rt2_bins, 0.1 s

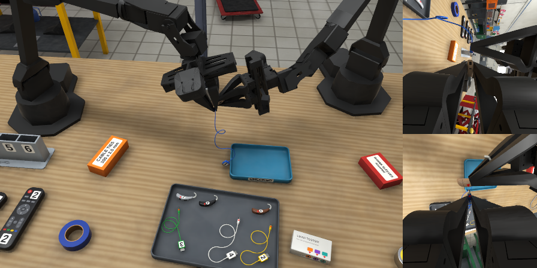R 299 -2 186, 10 34 -94, 10 93 35, 4. L 266 17 179, 17 -96 -24, -2 -25 97, 8. Camera 826 -71 633, -71 6 -71, 9 100 -1

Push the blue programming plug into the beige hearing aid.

0 128 128 128 128 128 128 255 128 128 128 128 128 128 242
